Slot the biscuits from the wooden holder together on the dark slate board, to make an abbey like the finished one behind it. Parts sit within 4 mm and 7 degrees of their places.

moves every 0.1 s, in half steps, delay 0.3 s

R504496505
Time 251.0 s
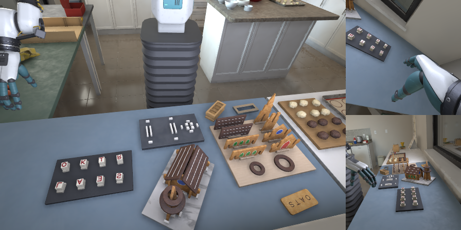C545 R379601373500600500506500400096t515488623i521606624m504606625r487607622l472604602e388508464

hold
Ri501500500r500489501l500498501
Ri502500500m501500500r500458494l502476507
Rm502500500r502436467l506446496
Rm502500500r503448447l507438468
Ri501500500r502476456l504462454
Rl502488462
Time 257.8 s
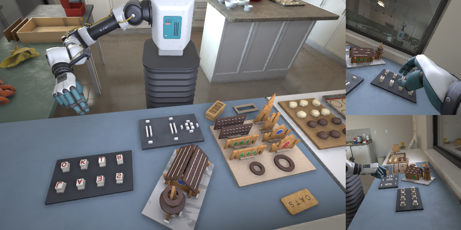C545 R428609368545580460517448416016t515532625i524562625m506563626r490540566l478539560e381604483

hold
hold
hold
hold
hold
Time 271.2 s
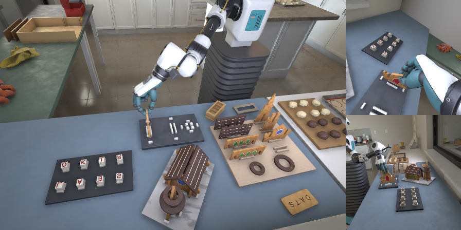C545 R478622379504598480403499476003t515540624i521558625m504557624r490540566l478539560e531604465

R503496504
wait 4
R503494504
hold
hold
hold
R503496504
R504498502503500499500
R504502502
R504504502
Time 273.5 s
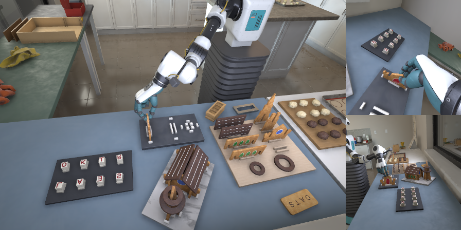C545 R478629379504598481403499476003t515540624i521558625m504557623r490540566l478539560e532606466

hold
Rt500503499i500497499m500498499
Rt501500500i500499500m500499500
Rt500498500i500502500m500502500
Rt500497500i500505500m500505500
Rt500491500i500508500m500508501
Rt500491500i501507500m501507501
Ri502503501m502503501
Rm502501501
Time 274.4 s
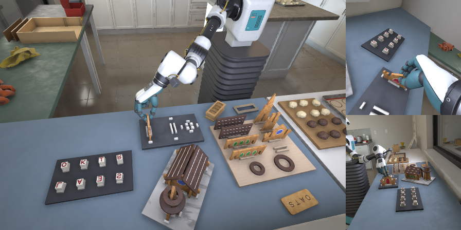C545 R478629379504598481403500476009t515537624i521561625m504560623r490540566l478539560e532606466

hold
hold
R501490503
R501482503
R503464504
R510450503500498500500
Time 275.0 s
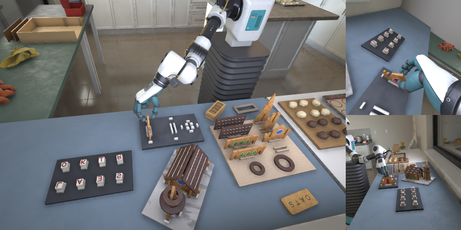C545 R478629379504598481403500476022t515529624i523565626m506565625r490540566l478539560e532606466

R538440501500488500500
R572440499500476500500
R600452498500466500500
R613462495500462500500
R618474493500460500500
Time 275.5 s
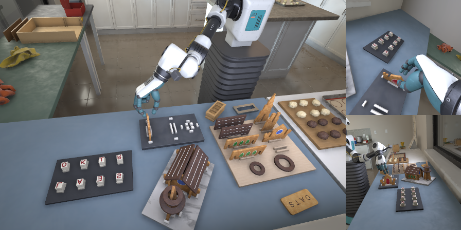C545 R482620379505598481404500471022t515529624i523565626m506565625r490540566l478539560e533605465

R617478495500460500500
R619484496501460498500
R620484494499460497500
R620486494499460497500
R620488494500458500500
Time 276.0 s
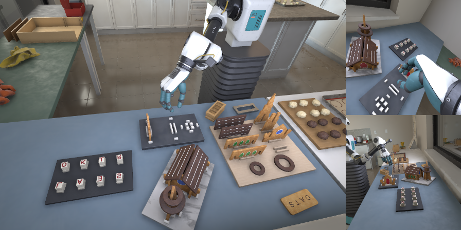C545 R506613377510598483416499446022t515529624i523565626m506565625r490540566l478539560e538610465

R622490495500458500500
R620492494500458500500
R621494492499460497500
R621496492501460498500
R620496494501460498500
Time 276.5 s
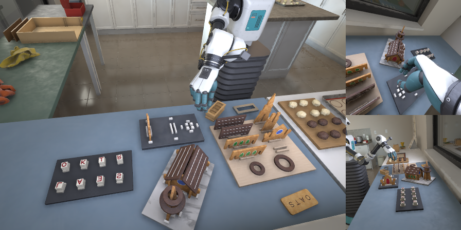C545 R535611376515598488439500421022t515529624i523565626m506565625r490540566l478539560e551615463

R622498495500458500500
R620502494498458499500
R620504494498460499500
R618506493498460499500
R620508494501460498500
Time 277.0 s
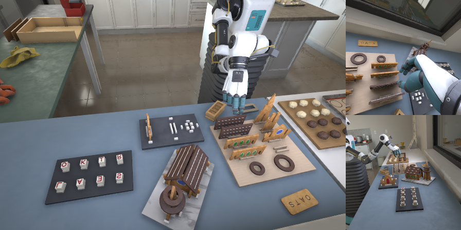C545 R564611374519598494469500405022t515529624i523565626m506565625r490540566l478539560e567615461

R617514495501462498500
R613518495500462500500
R597524496498468499500
R576526496498474499500
R550528499498484499500
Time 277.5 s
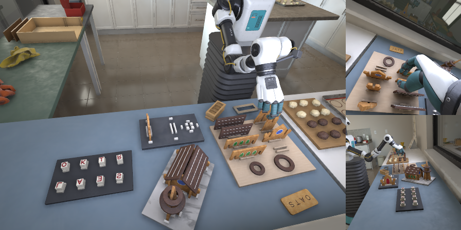C545 R596614373521598502506501400022t515529624i523565626m506565625r490540566l478539560e586612461

R527526500500492500500
R510520503
R503512504
hold
hold
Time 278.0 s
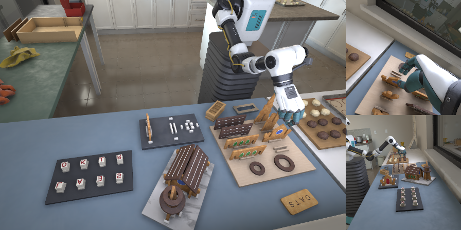C545 R610621372520598505522500402022t515529624i523565626m506565625r490540566l478539560e591613462

hold
R501500503t500502500i500498500m500499500
R501506503498498499500t500506499i500496499m500497499r500501498l501501498
R501518503t500502500i500499500m500499500r500501500l501500500
R501528503t500505499i500497499m500497499r500500499l501500499
R501534503t500499500i501500500m501500500r500500501l500500501
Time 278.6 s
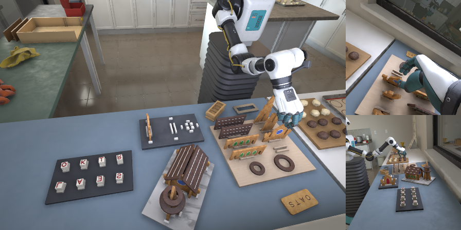C545 R610623372520598505522500402021t515529624i523565626m506565625r490540566l478539560e591613463

R502534501t500504499i500497499m500498499r500500499l500500499
R504524502t501507498i499496499m500497499r500500497l500500497
R503516504t501508498i499496499m500496499
Rt500495501i500503501m500502501r500500502l500500502
Rt499492503m500502502r500500502l500500502
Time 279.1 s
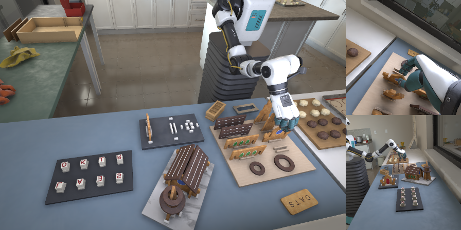C545 R610630372521598504523500403013t515534623i524561625m506562624r490540565l479539559e590617465

Rr500500502
Ri501501500r500500501l500500501
hold
Rt500507499i498497500m499495498
Ri498497500
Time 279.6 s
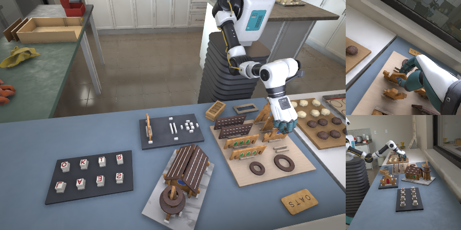C545 R610632372521598504523500403017t515530625i524563625m506562626r490540566l478539559e590618466

Rt501508499m499495498
Rt501507499i499496499m499495498
Rt501507499i499495499m499495498
Rt501509498
Rt501510497i500495498m500495497
Rt501510497i500495498
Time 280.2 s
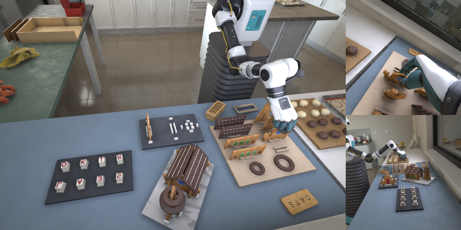C545 R610632372521598504523500403005t515538624i522559625m505557624r490540566l478539560e590618466

Rt501511496
hold
Rt500512496
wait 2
R501490503
R501480503
R502464501
R499448502
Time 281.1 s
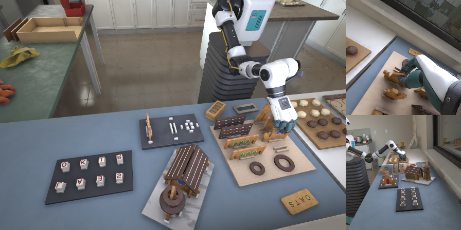C545 R610632372521598504523500403003t515540624i522557624m504557623r490540566l478539560e590618466

R485426503500508500500
R464414509500516500500
R435424512500526500500
R414444514500536500500
R402466515502542501500
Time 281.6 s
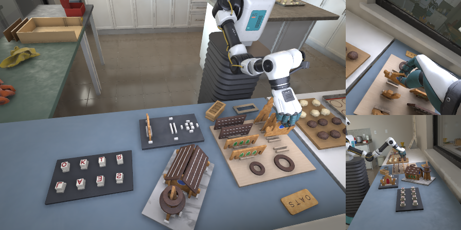C545 R608621372521598504520499402003t515540624i522558625m504557623r490540566l478539560e590614463

R401474517502542501500
R401480517501542503500
R402482515499542502500
R402486515499542502500
R402488515500542500500
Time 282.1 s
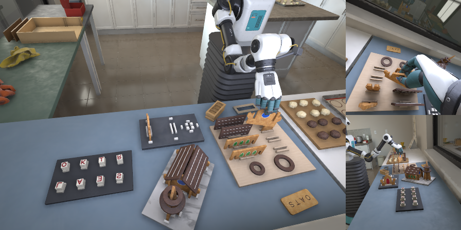C545 R584610375521598497485500401003t515540624i522558625m504557623r490540566l478539560e580615461

R401490517500542500500
R400492516500542500500
R402494515502542501500
R402494515501542503500
R402496515499544502500
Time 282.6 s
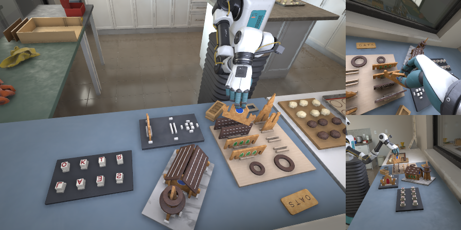C545 R559608378518598489452499413003t515540624i522558625m504557623r490540566l478539560e567617462

R401500517499544502500
R402502515500542500500
R402502515500542500500
R402506515500542500500
R402510515499542502500
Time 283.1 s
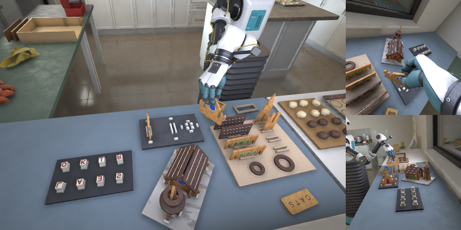C545 R535608380513598483424499435003t515540624i522558625m504557623r490540566l478539560e554616463

R402518515501542503500
R405526514501542503500
R426540513500534500500
R452550509500522500500
R478548507500510500500
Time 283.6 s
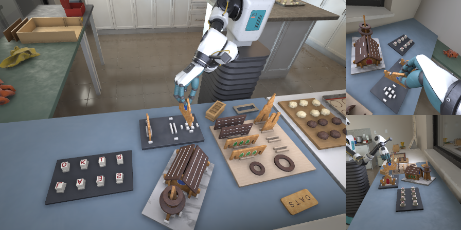C545 R513612383507598481407499462003t515540624i522558625m504557623r490540566l478539560e545614465

R494536504
R501522503
R504512502
hold
hold
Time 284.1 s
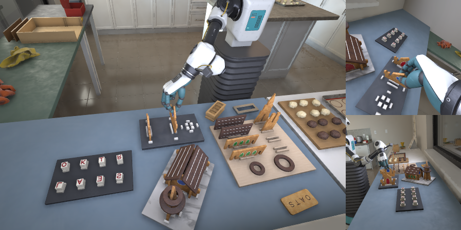C545 R504623384504598480403499475003t515540624i522558625m504557623r490540566l478539560e540617469

hold
R503498504498500499500
R503500504497502496500
R501506503497502496500
R501512503497502496500
R503514504
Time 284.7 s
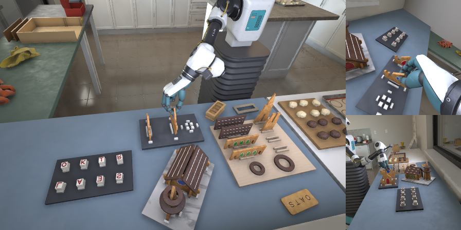C545 R504625384505598479403499475003t515540624i522558625m504557623r490540566l478539560e540617469

R503508504
R504502502
hold
hold
hold
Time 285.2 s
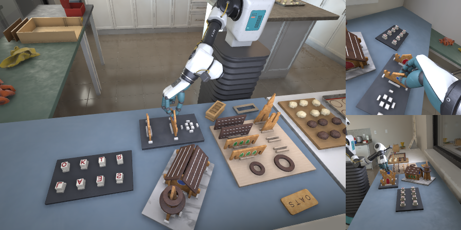C545 R504628384507597478403501476003t515540624i522558625m504557623r490540566l478539560e539619471

R501496503
R499498502
R499500502499498497500
R501504503
R501506503
R501506503
R504506502
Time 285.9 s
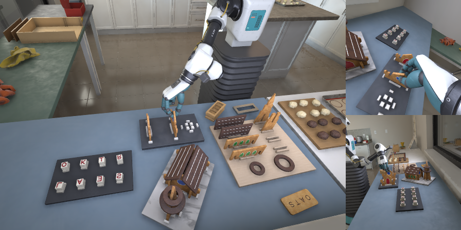C545 R504629384508597478403502475003t515540624i522558625m504557623r490540566l478539560e538619471

R504506502
R503504504
R501502503
hold
hold
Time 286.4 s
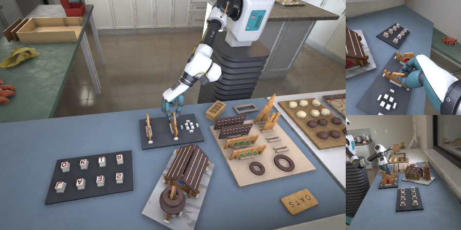C545 R504631384508597478403502475003t515540624i522558625m504557623r490540566l478539560e538620472

hold
Rt500506498i500497499m500498499
Rt501500500i500499500m500499500
R501498503t500498500i500502500m500502500
Rt500496500i500504500m500504500
Rt500490500i500508500m500509501
Rt500490500i501508501m501508502
Rt500493500i501503501m502503502
Rm502500501
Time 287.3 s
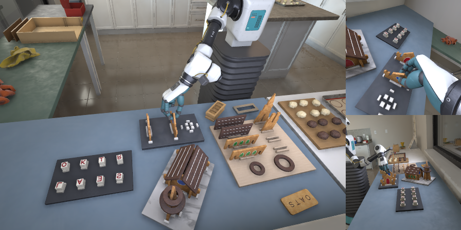C545 R504632384508597478403502475009t515537624i522560625m504560623r490540566l478539560e538620472

Ri501499500
hold
hold
hold
hold
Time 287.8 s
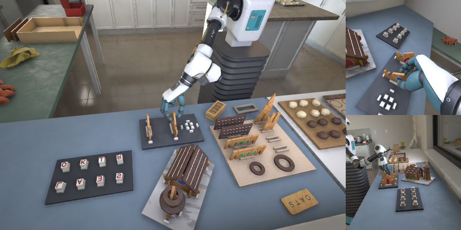C545 R504631384508597478403502475022t515528624i523565625m506565625r490540566l478539560e538620472

R504490502
R504480502
R504466502
R504452502
R515436497501492503500
R531428487503482508500
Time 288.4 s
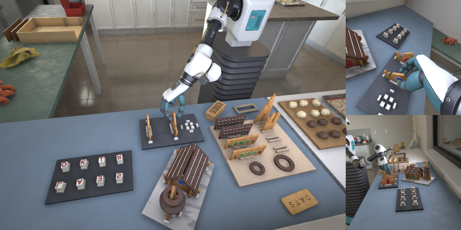C545 R504630383508597478403502475022t515528624i524565625m506565625r490540566l478539560e538620472

R549440478503470511500
R561462473503464511500
R564480472503460511500
R564486472504460513500
R564490472504460513500
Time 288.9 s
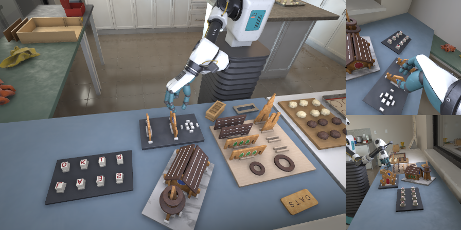C545 R509617381506598480406499465022t515528624i524565625m506565625r490540566l478539560e542615466

R567494471503460513500
R567498471503462513500
R567498471503462513500
R564500472503460511500
R564502472503460511500
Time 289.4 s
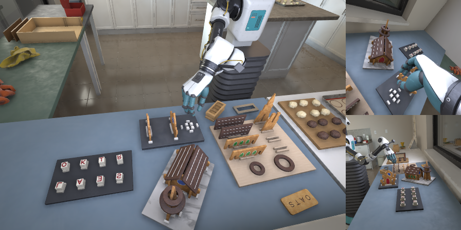C545 R525615373502599485425491434022t515528624i524565625m506565625r490540566l478539560e554615462

R564504472503460511500
R566504473503462513500
R566506473503462513500
R566508473503460513500
R564510472504460513500
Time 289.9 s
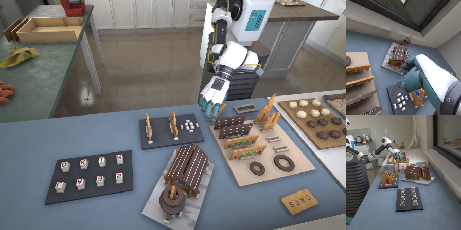C545 R541616366496599488452488413022t515528624i524565625m506565625r490540566l478539560e563614460

R566512473504460513500
R566514473503460511500
R566518473503462511500
R564520472503462511500
R566526473503462513500
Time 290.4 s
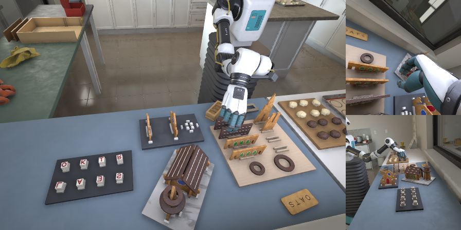C545 R556620359488599489485488402022t515528624i524565625m506565625r490540566l478539560e571611458

R559534477502464510500
R550540481502468510500
R533538488501478507500
R519530494
R507520499
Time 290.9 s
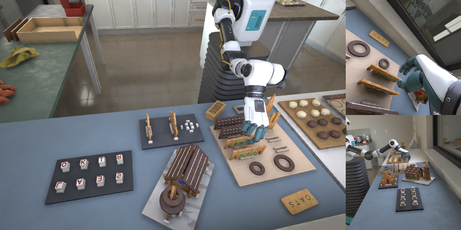C545 R569626352483598488514491401022t515528624i524565625m506565625r490540566l478539560e577607456

R503510504500500500500
hold
hold
hold
hold
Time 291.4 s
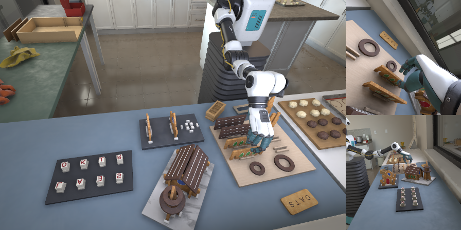C545 R574633350481597487524492403022t515528624i524565625m506565625r490540566l478539560e579607456

R501502503t500503500i500499500m500499500
R503512504500498500500t500507498i500497499m500497499r500500498l501500499
R503524504t500502500i500499500m500499500r500501500l501500500
R503532504t500505499i500497499m500497499r500500499l501500499
R501530503t500498500i500501500m500501500r500500501l500500501
R501522503t500504499i500498499m500498499r500500499l500500499
Rt500499500i500501500m500500501r500500501l500500501
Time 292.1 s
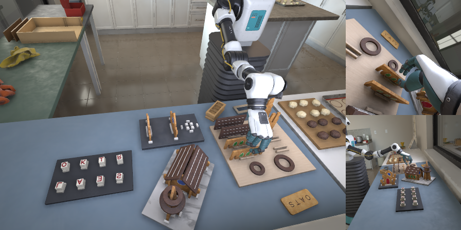C545 R574637350481597487525492403016t515532624i524564625m506563625r490540565l479539559e578608457

Rt500504500i500498500m500498500r500500499l500500499
Rt501507498i499497500m500497499r500500497l501500497
Rt501508498i499496499m500496498r500500497l501500497
Rt499495501i500501501m500502501r500500501l500500501
Rr500500502l500500502
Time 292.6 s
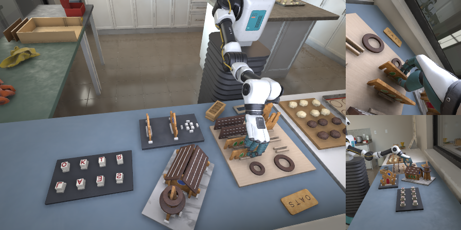C545 R574641350482597487525492403012t515535623i524562625m506561625r490540565l479539559e578609458

Rt499491502
Rt500497501r500500501l500500501
Rt500504501i498496499m499495498
Rt500504500
Rt500506500i499496499m499495498
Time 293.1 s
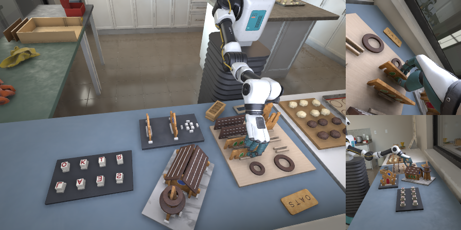C545 R574641350482597487525492403016t515531624i523562626m506563625r490540565l479539559e578609458

Rt501508499i499496499m499496499
Rt501508499i500496499m499496499
Rt502509498i500496499m499496499
Rt501511497i500495499m500495498
Rt501511496i499495498m500495497
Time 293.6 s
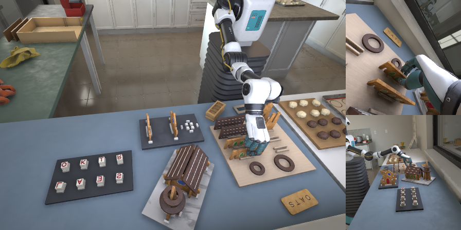C545 R574641350482597487525492403005t515537625i521557624m505557623r490540566l479539559e578609458

Rt501512496
Rt501513495i499495498
hold
Rt500513495
hold
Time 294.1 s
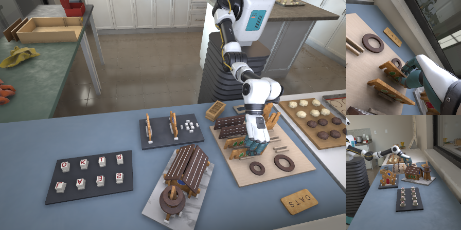C545 R574641350482597487525492403003t515539624i521557624m504556623r490540566l479539559e578609458

hold
R501490503
R501484503
R498466504
R490452506
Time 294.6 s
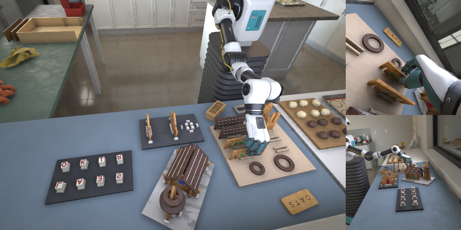C545 R574641350482597487525492403003t515539624i521557624m504557623r490540566l479539559e578609458

R464436513
R437432522502500501500
R411434529
R400444532504500500500
R393454533
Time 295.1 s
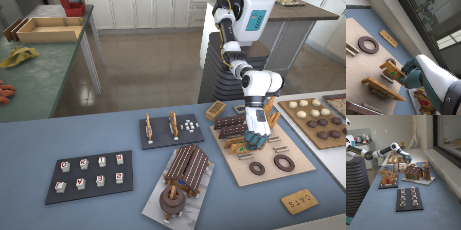C545 R569631351481597487525492403003t515539624i521557624m504556623r490540566l479539559e577608457

R391456532
R390462534502500501500
R388464535504500502500
R390470535
R388472535504500502500
